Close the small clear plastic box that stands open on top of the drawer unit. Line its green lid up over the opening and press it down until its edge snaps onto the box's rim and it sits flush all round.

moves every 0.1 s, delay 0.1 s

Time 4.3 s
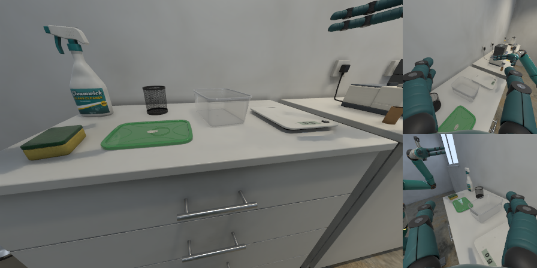C526 R577476332404507526527510596126t500425646i512574647m488574647e620517258 L472439311570507571571504430126t500575645i512426647m488426647e395500266

hold
Rt500498499i500503499m500503499
Rt500490494i500510495m500510495
Rt500481487i500520488m500520488
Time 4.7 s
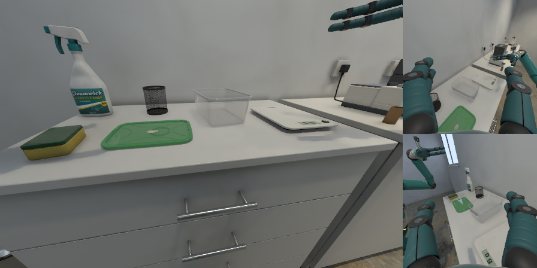C526 R577476332404507526527510596126t500424645i512575646m488575646e620517258 L472439311570507571571504430126t500575645i512426647m488426647e395500266

Rt500476482i500524484m500524484
Rt500481485i500520486m500520486
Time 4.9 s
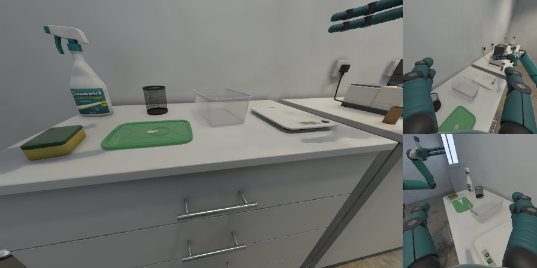C526 R577476332404507526527510596126t500413638i512586640m488586640e620517258 L472439311570507571571504430126t500575645i512426647m488426647e395500267

hold
Rt500496496
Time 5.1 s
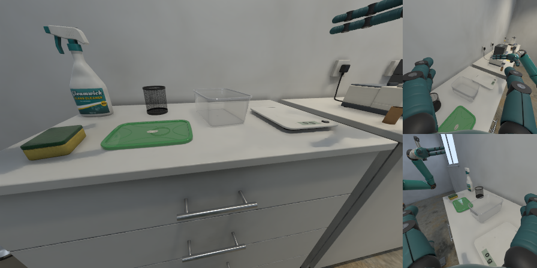C526 R577476332404507526527510596126t500400628i512599631m488599631e620517258 L472439311570507571571504430126t500575645i512426647m488426647e395500266

hold
Rt500501500i500499500m500499500
R495501500500499499500t500509508i500490506m500490506
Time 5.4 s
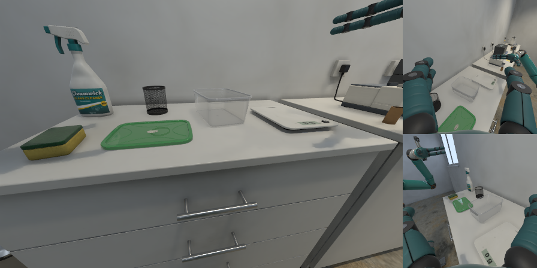C526 R577476332404507526527510596126t500398626i512602629m488602629e620517258 L472439311570507571571504430126t500575645i512426647m488426647e395500266

R487503500500498497500t500502502i500498501m500498501
R478505500501497495500t500510507i500493505m500493505
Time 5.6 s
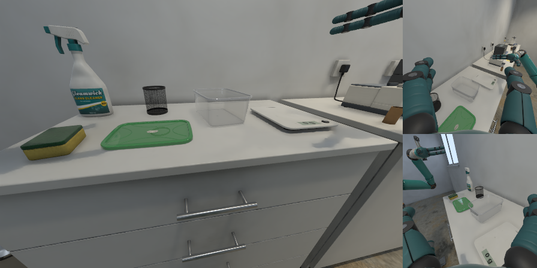C526 R576476332404507526526510596126t500400627i512598631m488598631e620517259 L472439311570507571571504430126t500575645i512426647m488426647e395500266

R472506500501497494500t500505504i500495503m500495503
R466507500501496492500t500504504
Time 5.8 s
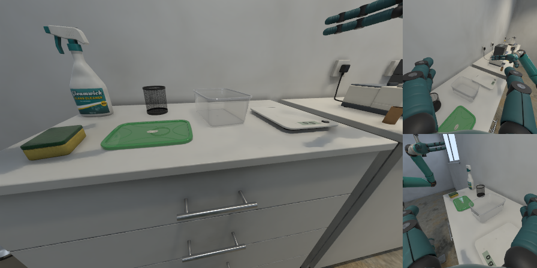C526 R571477332403511524525509597126t500403630i512596632m488596632e620517260 L472439311570507571571504430126t500575645i512426647m488426647e395500266

R460509500501494490500t500502502
R455511501501494489500t500505503i500496502m500496502
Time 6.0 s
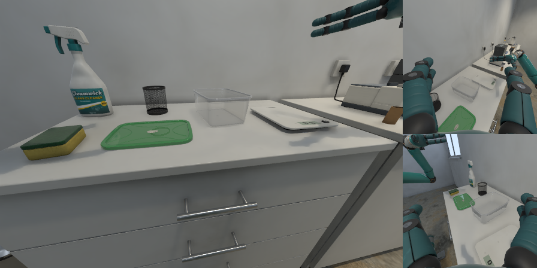C526 R564479332404516521522506597126t500407634i512592635m488592635e619517262 L472439311570507571571504430126t500575645i512426647m488426647e395500266

R450513501502494489500t500514508i500489506m500489506
R448514500502493488500t500503502i500496502m500496502
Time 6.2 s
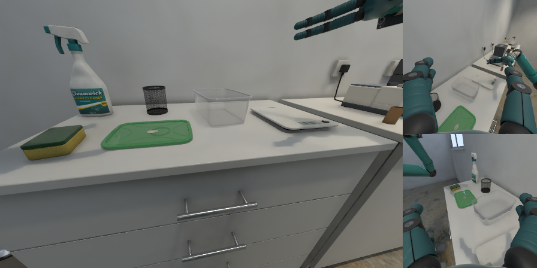C526 R554481332404524516518504598126t500409635i512590636m488590636e618515265 L472439311570507571571504430126t500575645i512426647m488426647e395500266

R449515500502493488500t500507504i500493504m500493504
R449516500502493488500t500493496i500505497m500505497
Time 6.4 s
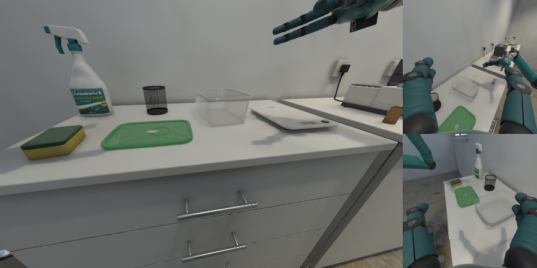C526 R542484332406532512513501599126t500416639i512584639m488584639e615514270 L472439311570507571571504430126t500575645i512426647m488426647e395500267

R449517500501493488500
R449518500501493488500e474493529
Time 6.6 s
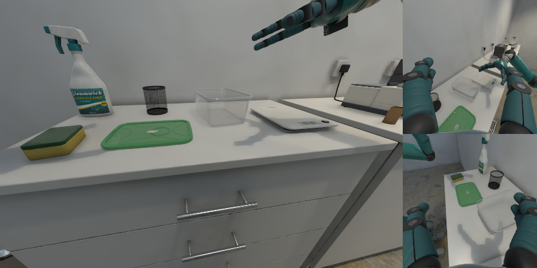C526 R531488332409541507507499600126t500416639i512584640m488584640e612511276 L472439311570507571571504430126t500575645i512426647m488426647e395500266

R450519500502494488500
R450520500502494488500
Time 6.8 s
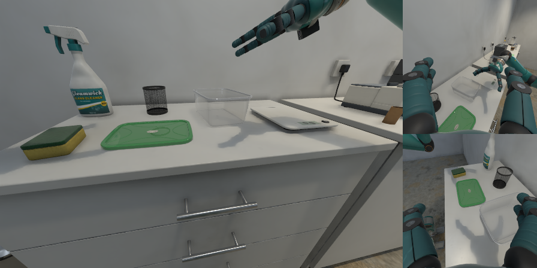C526 R520492332413549503501497600126t500410636i512588637m488588637e607510282 L472439311570507571571504430126t500575645i512426647m488426647e395500266

R451522500502493488500i500501500m500501500
R452524500502493488500
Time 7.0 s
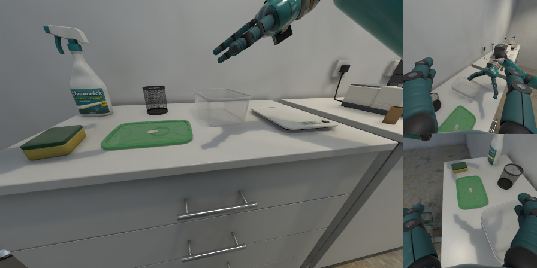C526 R509497331418557499496496600126t500409635i512589637m488589637e600508288 L472439311570507571571504430126t500575645i512426647m488426647e395500266

R453526500502493488500
R455529500502493488500
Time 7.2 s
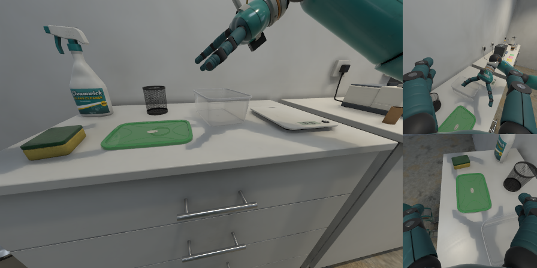C526 R498503331423564495490495599126t500409635i512590636m488590636e592506294 L472439311570507571571504430126t500575645i512426647m488426647e395500266

R457531500502494488500
R462532500501495490500e462501509
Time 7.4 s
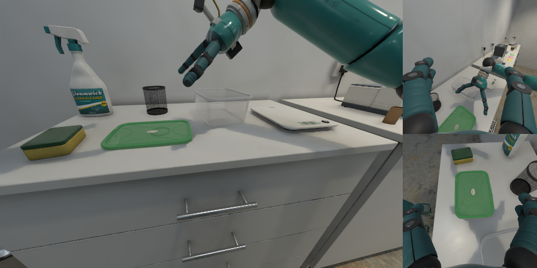C526 R488509331430571492484495599126t500409635i512590637m488590637e583504298 L472439311570507571571504430126t500575645i512426647m488426647e395500266

R468532500501496493500
R476531500501498496500
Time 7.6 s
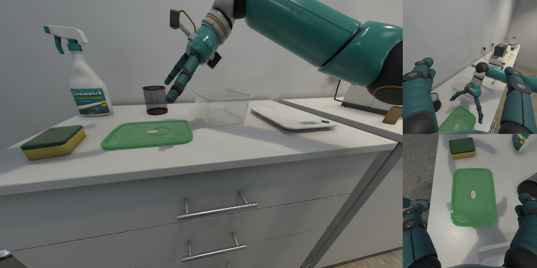C526 R480516331436576490480496598126t500409635i512590637m488590637e574504301 L472439311570507571571504430126t500575645i512426647m488426647e395500266

R482528500
R487524500
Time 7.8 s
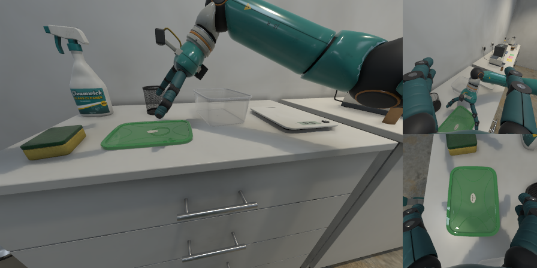C526 R474523331439579489477496597126t500409635i512590637m488590637e569505301 L472439311570507571571504430126t500575645i512426647m488426647e395500266

R492519500
R496512500
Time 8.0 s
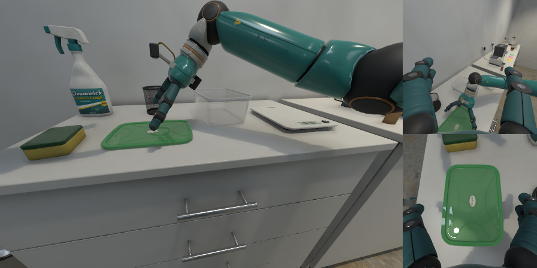C526 R471529331439579489477496597126t500409635i512590637m488590637e567507300 L472439311570507571571504430126t500575645i512426647m488426647e395500267

R498505499
hold
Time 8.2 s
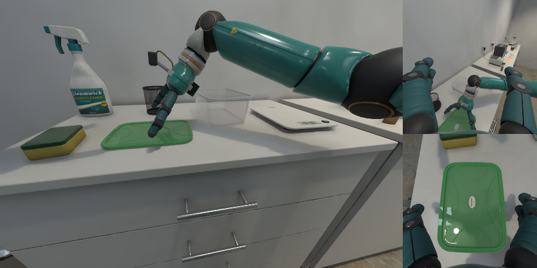C526 R470532331439579489478496597126t500409635i512590637m488590637e566509299 L472439311570507571571504430126t500575645i512426647m488426647e395500266

R500500500
hold
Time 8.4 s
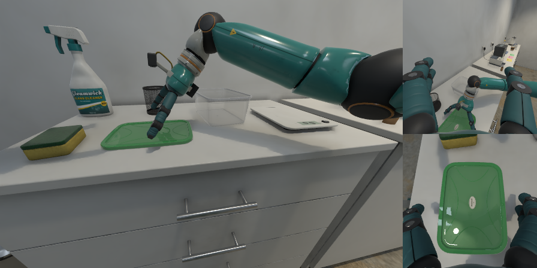C526 R470532331439579489478496597126t500409635i512590637m488590637e566509299 L472439311570507571571504430126t500575645i512426647m488426647e395500266

R499500501
R497501501
R496502501
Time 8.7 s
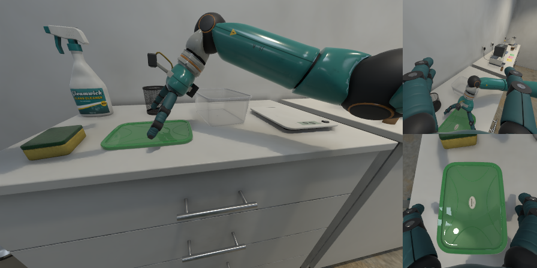C526 R470532331439579489478496597126t500409635i512590637m488590637e566509299 L472439311570507571571504430126t500575645i512426647m488426647e395500266

R495503501
R495503501501500500500
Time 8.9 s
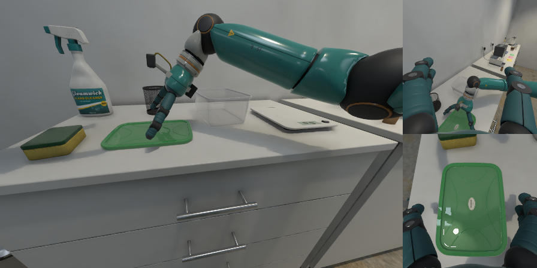C526 R469532332439579489478496597126t500409635i512590637m488590637e565509299 L472439311570507571571504430126t500575645i512426647m488426647e395500266

R496504501
R497505501
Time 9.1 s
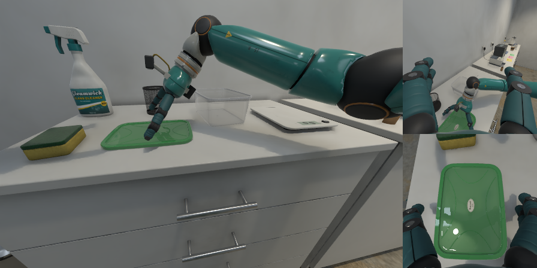C526 R468533332439579490478495597126t500409635i512590637m488590637e564509300 L472439311570507571571504430126t500575645i512426647m488426647e395500266

R498505500
R499505500
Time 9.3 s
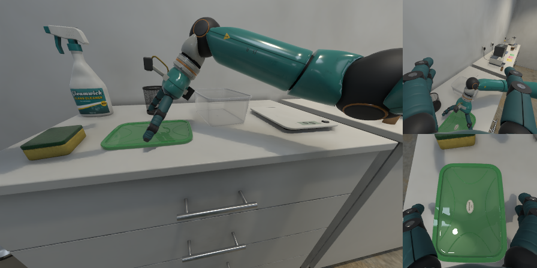C526 R467534332439579490478495597126t500409635i512590637m488590637e564509299 L472439311570507571571504430126t500575645i512426647m488426647e395500266

R500506500
R500506500
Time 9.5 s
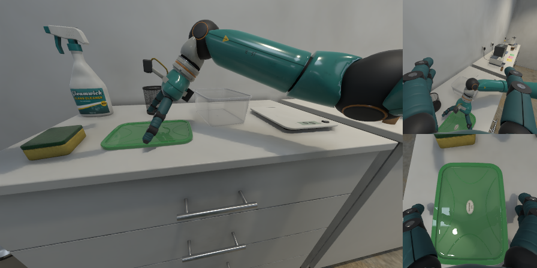C526 R467535332439579490478495597126t500409635i512590637m488590637e564509299 L472439311570507571571504430126t500575645i512426647m488426647e395500266

R500505500
R500505500
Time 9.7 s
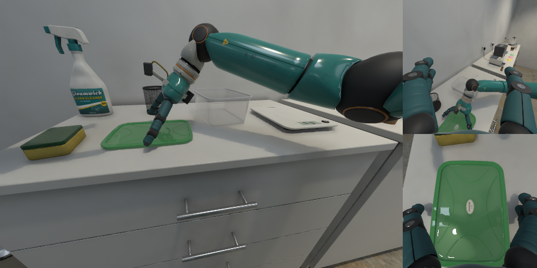C526 R467537332439579490478495597126t500409635i512590637m488590637e564510299 L472439311570507571571504430126t500575645i512426647m488426647e395500266

R500505500
R500505500
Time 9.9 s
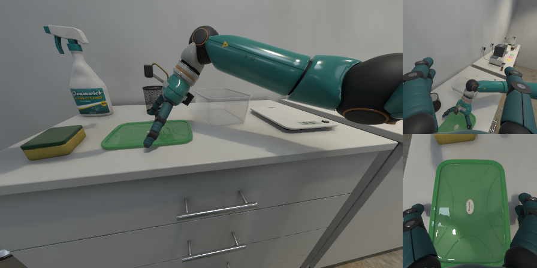C526 R467538332439579490478495597126t500409635i512590637m488590637e564510299 L472439311570507571571504430126t500575645i512426647m488426647e395500266

R500506500
R500506500
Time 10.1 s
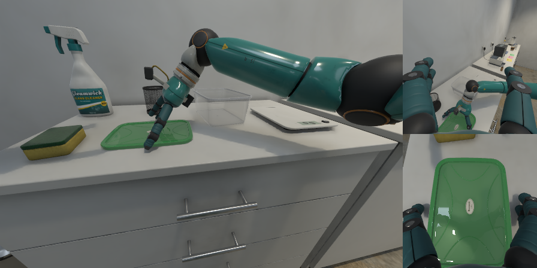C526 R467539332439579490478495597126t500409635i512590637m488590637e564511298 L472439311570507571571504430126t500575645i512426647m488426647e395500266

R500506500
R500506500
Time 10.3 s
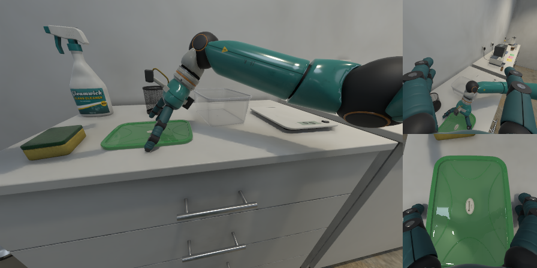C526 R467540332439579490478495597126t500409635i512590637m488590637e564511298 L472439311570507571571504430126t500575645i512426647m488426647e395500266

R500500500t500501501
hold
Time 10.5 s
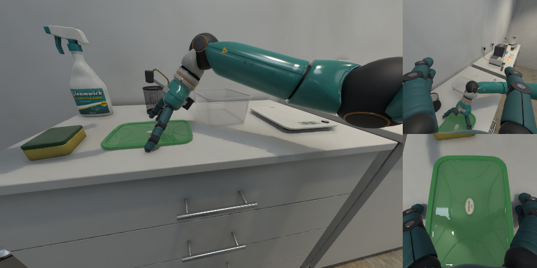C526 R467540332439579490478495597126t500408635i512590637m488590636e564511298 L472439311570507571571504430126t500575645i512426647m488426647e395500266

hold
Rm500499500
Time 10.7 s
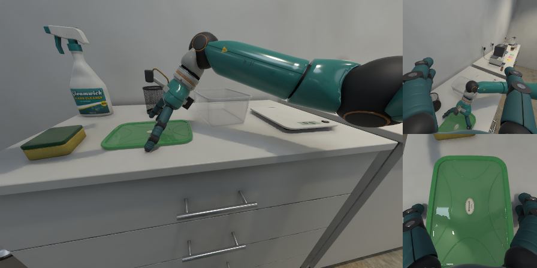C526 R467540332439579490478495597126t500409635i512590637m488590636e564511298 L472439311570507571571504430126t500575645i512426647m488426647e395500266

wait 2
R500500500t500507505i500494505m500494505
R500499500t500513508i500487508m500489507
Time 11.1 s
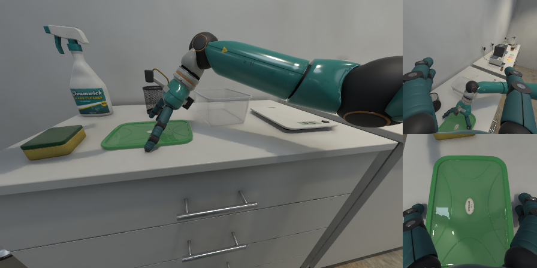C526 R467540332439579490478495597126t500409635i512590637m488590636e564511298 L472439311570507571571504430126t500575645i512426647m488426647e395500266

Rt500513509i500487509m500489508
Rt500513508i500486507m500487508
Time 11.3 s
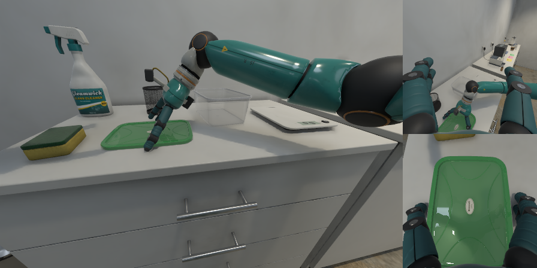C526 R467539332439579490478495597126t500414639i512583642m488585640e564511298 L472439311570507571571504430126t500575645i512426647m488426647e395500267

Rt500513505i500492503m500487506
Rt500507504i500493502m500489505
